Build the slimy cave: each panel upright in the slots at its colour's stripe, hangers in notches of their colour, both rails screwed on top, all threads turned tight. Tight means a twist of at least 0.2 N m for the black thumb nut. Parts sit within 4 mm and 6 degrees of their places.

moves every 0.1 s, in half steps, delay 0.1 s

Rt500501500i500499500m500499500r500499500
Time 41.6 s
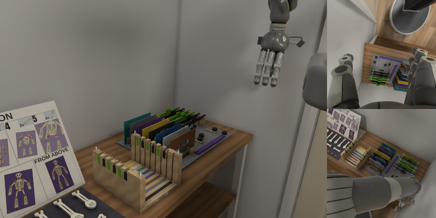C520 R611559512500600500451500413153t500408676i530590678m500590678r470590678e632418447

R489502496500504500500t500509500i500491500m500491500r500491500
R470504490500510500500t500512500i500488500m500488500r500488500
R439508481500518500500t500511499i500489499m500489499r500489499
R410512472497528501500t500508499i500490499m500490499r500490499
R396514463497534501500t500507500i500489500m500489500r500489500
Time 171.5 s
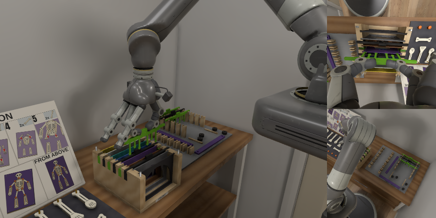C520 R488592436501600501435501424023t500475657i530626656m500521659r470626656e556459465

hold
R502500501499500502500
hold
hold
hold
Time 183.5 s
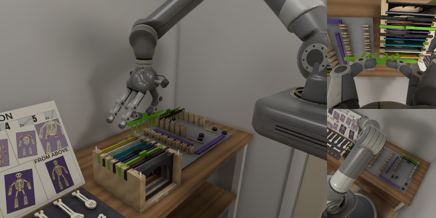C520 R483589458501600500433501425023t500475657i530626655m500521659r470626655e562461473

R464504408e456508475
R470506427499500502500e463512483
R481516456e473512491
R492522480
R499516496
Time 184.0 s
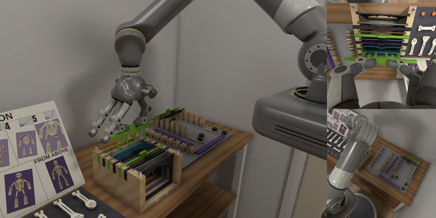C520 R478593444500600500433501425023t500475657i530626655m500521659r470626655e553464468

hold
R501500503
hold
R500500500
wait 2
R500518500497500501500
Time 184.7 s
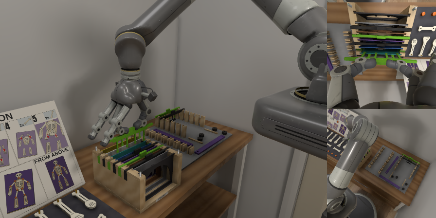C520 R478594444500600500433500425023t500475657i530626655m500521659r470626655e553465468

R503540499495498503500
R502554501494498504500
R502558501494500506500
R503546499
R502530501
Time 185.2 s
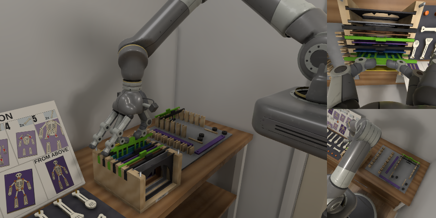C520 R478606444497600495434495425023t500475657i530626655m500521659r470626655e550472472

R502516501
R503506503
R503504503503500497500
R501506503506500496500
R497506497506500496500
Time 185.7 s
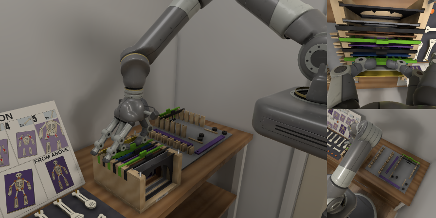C520 R479609445498600497434496425023t500475657i530626655m500521659r470626655e548473471

R497506497506500496500
hold
hold
hold
Rt500502499m500496498
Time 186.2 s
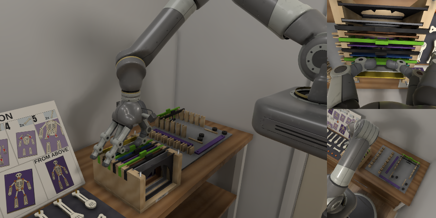C520 R478610445500600500434500425023t500475657i530626655m500521659r470626655e545473470

Rt500500501m500499500
Rt500498500m500501500
Rt500497500m500503500
hold
hold
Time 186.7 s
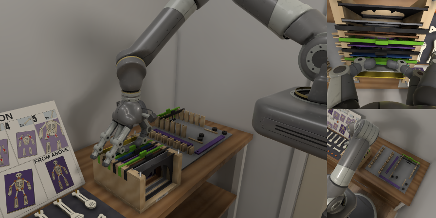C520 R478610445500600500434500425030t500472657i530626655m500524659r470626655e545473470

Rm500502500
Ri500499501r500499501
Rm500502501
Rt500500501
Ri500499501r500499501
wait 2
R500474500
R501450503
R508442520e535470508
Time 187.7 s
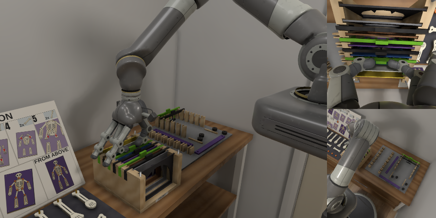C520 R478606445500600500434500425032t500472658i530625657m500526660r470625657e548470469

R516450541
R525470576
R532490599
R538500612500498500500
R537500614
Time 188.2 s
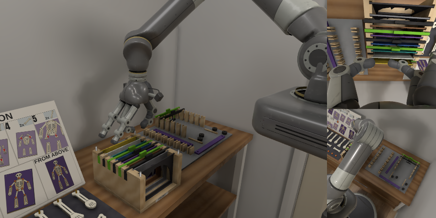C520 R484598463500600500434500425032t500472658i530625657m500526660r470625657e561466476

R537500614e550512538
R538500612
R538500612
R536500613
R536500611
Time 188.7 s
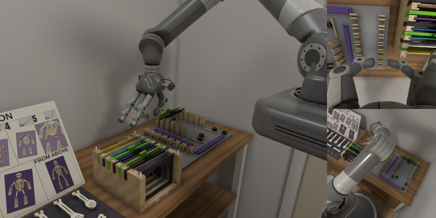C520 R495598497500600500435500424032t500472658i530625657m500526660r470625657e574469486

R538500612500500500500
R537500614e534526530
R538500612e530530531
R538500612e525532527
R538500612e520534523
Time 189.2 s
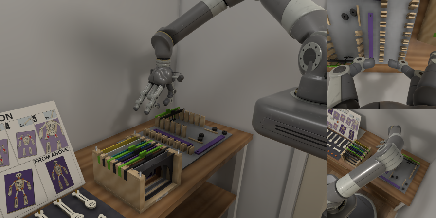C520 R505598525500600499435499424032t500472658i530625657m500526660r470625657e582477494

R538500612502498501500e513536523
R536500611e509540524
R534504611e502548524
R534510604e497552522
R528532581e493556521
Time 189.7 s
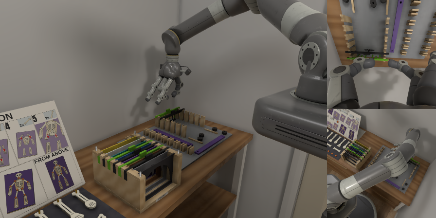C520 R515598556500600499436499423032t500472658i530625657m500526660r470625657e584489500

R518552553e489558520
R507562523503500499500e491550514
R502560507e493536508
R500552500
R498540499
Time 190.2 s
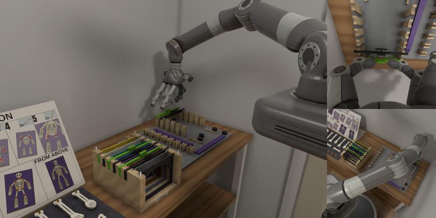C520 R518612566500600499436500424032t500472658i530625657m500526660r470625657e582502504

R498520499
hold
hold
hold
hold
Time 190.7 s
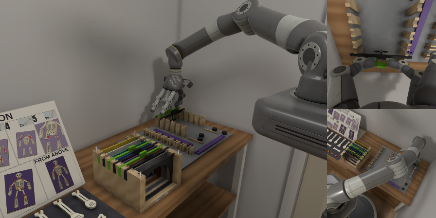C520 R518616566500600500436500423032t500472658i530625657m500526660r470625657e582504504

R498508499
R497514501
R499520502
R500522500
R501522498
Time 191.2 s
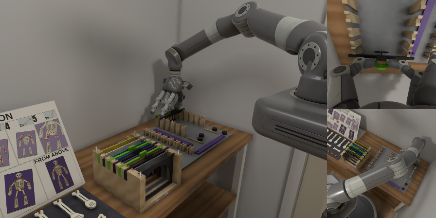C520 R518620566500600500436500424032t500472658i530625657m500526660r470625657e581507504

R500516500
R500508500
R500502500
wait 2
R500502500t500504500m500496500
Rt500505500m500495500
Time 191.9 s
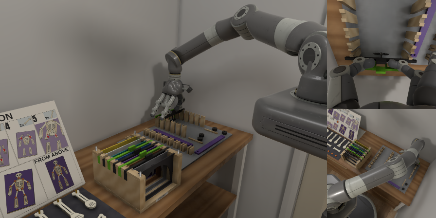C520 R518623566500600500436500424032t500472658i530625657m500526660r470625657e580508505

R500502500m500495500
Rt500501500m500499500
Rt500500499i500498502m500496498r500498502
Rt500503497i500493506m500492496r500493506
Rt500505497i500502499m500490495r500501499
Rr500503497
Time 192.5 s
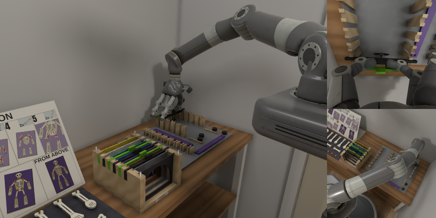C520 R518623566500600500436500424024t500475657i530621660m500522659r470621660e580508505

hold
Rm500492497
hold
hold
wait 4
R500476500
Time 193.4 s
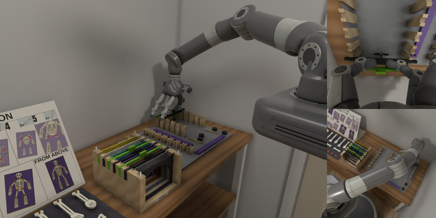C520 R518623566500600500436500424023t500475657i530626655m500522659r470626655e580508505

R500448500
R500420500
R501406496
R496396492e515440486
R492402478
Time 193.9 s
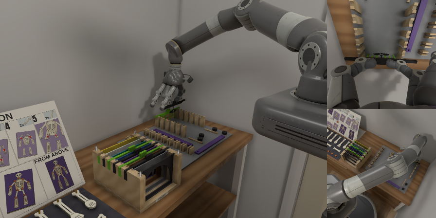C520 R518605566500600501436500424023t500475657i530626655m500521659r470626655e583494502

R481422449
R469448422
R461476402
R457494395
R458500393
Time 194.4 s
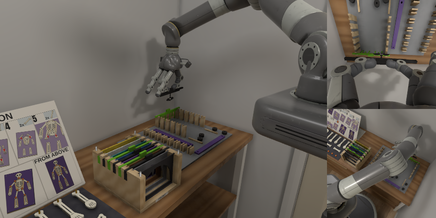C520 R509590544500600501435501424023t500475657i530626655m500521659r470626655e584478495

R457498390e489468477
R457500389
R459500391498502499500
R456500392
R457500390
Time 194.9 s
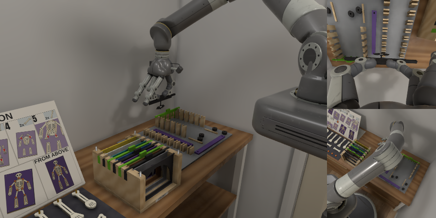C520 R499589517500600501435501424023t500475657i530626655m500521659r470626655e578469488

R459500391e472484476
R459500391e470488477
R458498393
R456498392
R457500390
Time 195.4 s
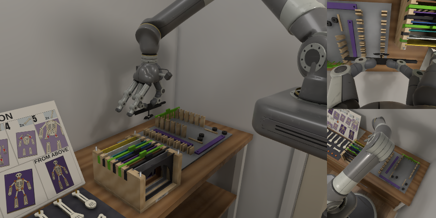C520 R487589487500600500435501424023t500475657i530626655m500521659r470626655e568465480

R459500391
R459500391499502502500
R459500395e455504472
R464502408
R472508427
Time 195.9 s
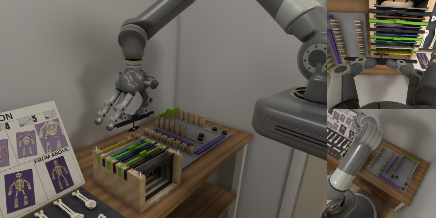C520 R475590455500600500434500425023t500475657i530626655m500521659r470626655e555465471

R485518457
R493524483
R499516497
hold
R502500501
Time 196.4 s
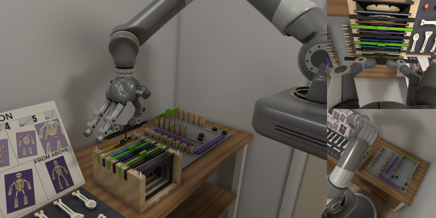C520 R473594449500600500434500425023t500475657i530626655m500521659r470626655e551467469

hold
hold
hold
hold
R501518498497500501500
R503540499495500503500
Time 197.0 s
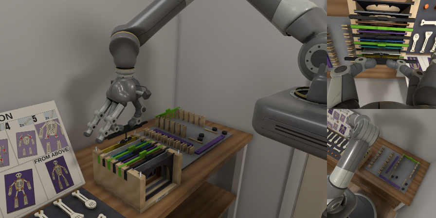C520 R473595449499600499434499425023t500475657i530626655m500521659r470626655e551468470

R502554501495500503500
R502558501494500504500
R503546499
R502530501
R501514503
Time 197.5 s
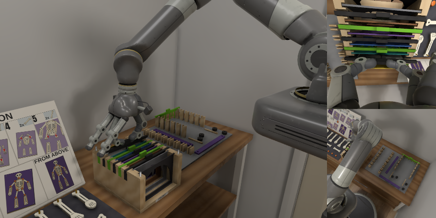C520 R473608449497600496434495425023t500475657i530626655m500521659r470626655e548475473

R503506503
R503506503503500499500
R500506500506500496500
R498508499506500494500
R500506500506500496500
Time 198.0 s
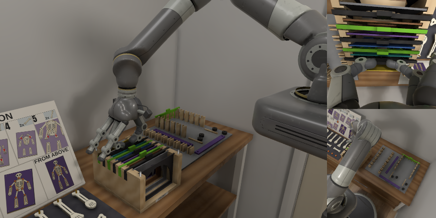C520 R473610449500600499434499425023t500475657i530626655m500522659r470626655e545476471

R500502500
R500500500
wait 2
Rt500502499m500496498
Rt500500499m500499500
Rt500498500m500501500
Rt500497500m500503500
hold
Rt500498500
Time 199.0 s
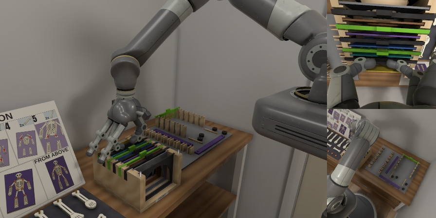C520 R473611449501600500434500425029t500472657i530626655m500524659r470626655e544476470

Rt500499500
hold
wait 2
R500474500e511490504
R501450503
R508440520i500499501m500501500r500499501
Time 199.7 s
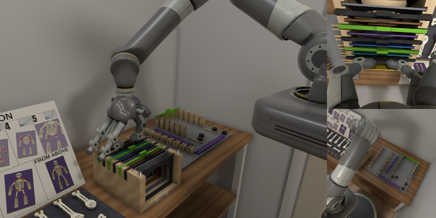C520 R473605450500600500434500425030t500472657i530626655m500525659r470626655e547473471

R514448539t500500501
R522468573m500501501
R531490601i500499501
R538500612
R537500614500498500500e549510542
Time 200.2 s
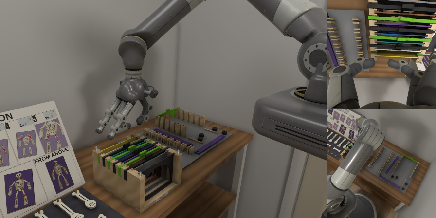C520 R480598471500600500434500425031t500472658i530625656m500526660r470625656e558469477

R536500613
R537500614
R536500613
R536500611
R536500613
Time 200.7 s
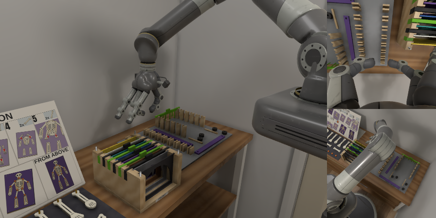C520 R491598505500600500435500424031t500472658i530625657m500526660r470625656e570473487

R536500613e531528532
R537500614
R537500614
R536500613
R534500613
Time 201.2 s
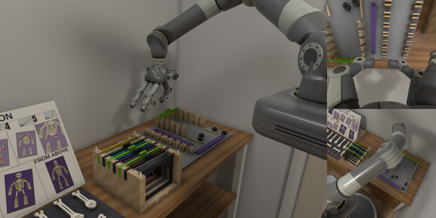C520 R500598533500600500435500424031t500472658i530625657m500526660r470625656e577481494

R536500613500498500500
R537500614
R536504611
R532510604
R524532580
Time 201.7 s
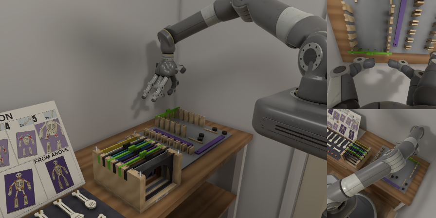C520 R510599564500600499436499423031t500472658i530625657m500526660r470625656e576496500

R516554554e491568514
R508562526
R501560509
R500552500
R498540499
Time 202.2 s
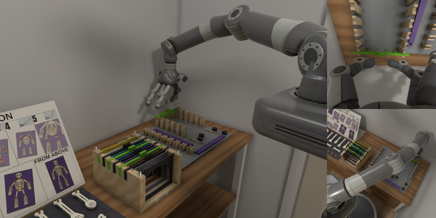C520 R512614571500600499436499424031t500472658i530625657m500526660r470625656e574510503

R500520500
R500506500502500501500
hold
hold
hold
R498510499
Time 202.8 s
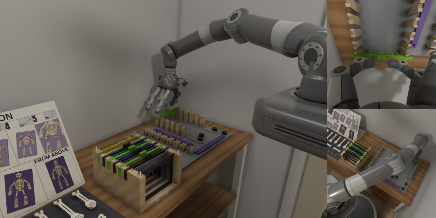C520 R512617571500600500436500424031t500472658i530625657m500526660r470625656e574511503

R498522499
R498528499
R500526500
R501514498
hold
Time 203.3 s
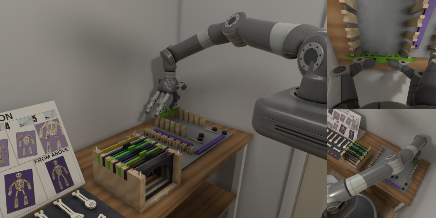C520 R512622571500600500436500423031t500472658i530625657m500526660r470625656e572516503

R500500500
hold
Rt500504500m500496500
R500500500t500505500m500495500
R500502500t500505500m500495500
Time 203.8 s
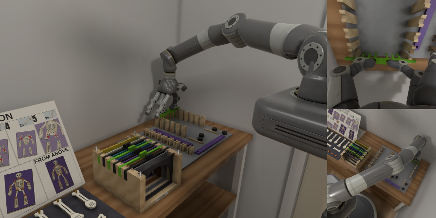C520 R512622571500600500436500423027t500474658i530625657m500524660r470625656e572516503

Rt500501500m500498500
Rt500500499i500498502m500496498r500498502
Rt500503498i500493506m500491496r500493506
Rt500506497m500488494
Ri500503497r500503497
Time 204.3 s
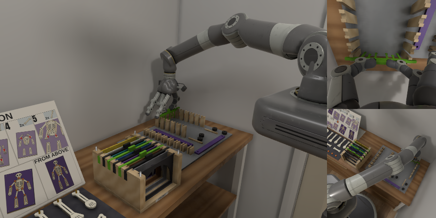C520 R511623571500600500436500423023t500475657i530620661m500521660r470620661e572516503

Rm500490495
Rr500506495
hold
hold
Rr500500499
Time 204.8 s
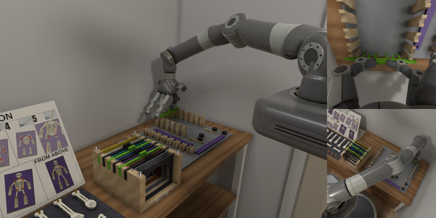C520 R511623571500600500436500423023t500475657i530626656m500521659r470626655e572516503

hold
hold
hold
hold
R500476500
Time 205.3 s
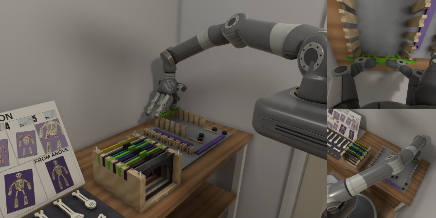C520 R511623571500600500436500423023t500475657i530626656m500521659r470622660e572516503

R500450500
R500422500
R501404498
R496396492e514436490
R492402478e515436488
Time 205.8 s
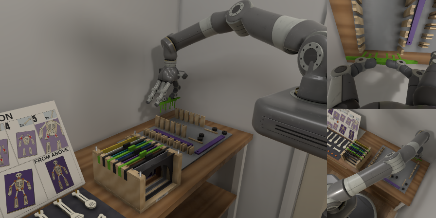C520 R511602571500600501436500423023t500475657i530626656m500521659r470622660e575501502

R483424450e517430482
R471448423
R463474403
R460492394
R459500391
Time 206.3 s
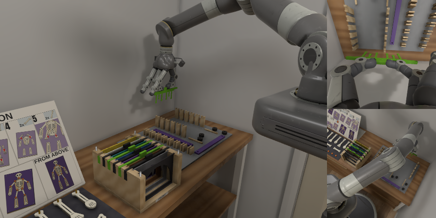C520 R504589549500600501436501424023t500475657i530626656m500521659r470622660e578483496

R459500391e492464478
R459498389e491466478
R461500390e485468476
R459500391e479472474
R459500391500502500500e475476475
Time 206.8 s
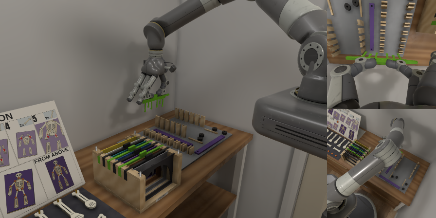C520 R491589516500600501435501424023t500475657i530626656m500521659r470622660e574473489

R459500391
R461498392
R461500392
R461500392
R459500389
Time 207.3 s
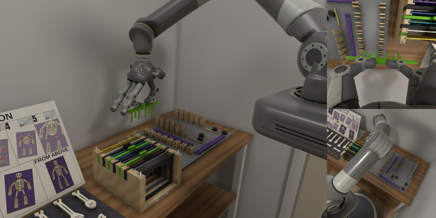C520 R481589489500600501435501424023t500475657i530626656m500521659r470622660e565468480

R459500391e461498472
R461500392
R462500394
R465500404
R470504420
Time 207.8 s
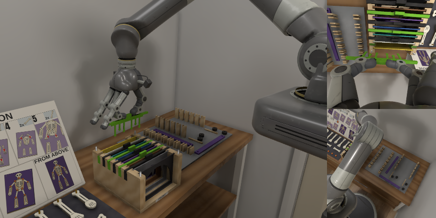C520 R471590460500600501435501424023t500475657i530626656m500521659r470622660e553467471

R482514452
R492522478
R497516495497500501500
hold
hold
